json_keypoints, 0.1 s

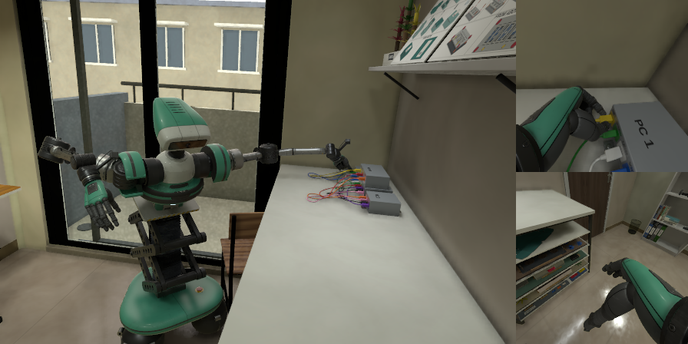R 416 -337 65, 15 44 -88, 94 -34 -1, 96, tips 15 -12 123, 21 106 124, 4 106 125, -13 107 122, -28 104 102. L 337 962 38, 45 56 -70, 79 -62 1, 2, tips 13 -36 124, 16 -61 126, 7 -45 63, -10 -43 56, -22 -42 51. Base. Camera 1542 -587 568, -77 57 -29, 58 81 5
{"right": {"points": [398.0, -390.2, 171.1, 361.4, -317.5, 65.6, 470.5, -356.9, 64.3], "thumb": [15.0, -12.0, 123.1], "index": [21.1, 105.6, 124.2], "middle": [4.0, 106.3, 125.3], "ring": [-12.5, 106.7, 121.6], "little": [-28.1, 104.4, 102.2]}, "left": {"points": [283.3, 895.1, 122.7, 345.6, 954.8, 38.5, 327.9, 968.6, 38.2], "thumb": [13.4, -35.7, 123.7], "index": [15.7, -61.3, 125.9], "middle": [6.8, -45.1, 62.7], "ring": [-10.0, -43.3, 55.6], "little": [-22.2, -41.6, 51.0]}, "base": [0.0, 0.0, 0.000]}

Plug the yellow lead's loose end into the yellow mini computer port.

{"right": {"points": [398.4, -389.8, 171.1, 361.7, -317.1, 65.6, 470.8, -356.5, 64.2]}, "left": {"points": [279.3, 897.6, 124.2, 344.5, 954.4, 40.1, 325.8, 970.1, 39.8], "thumb": [14.4, -33.7, 123.7], "index": [15.7, -62.3, 124.9], "middle": [6.8, -45.2, 63.4], "ring": [-10.1, -42.6, 56.2], "little": [-21.9, -41.6, 51.1]}, "base": [0.1, -0.1, 0.000]}
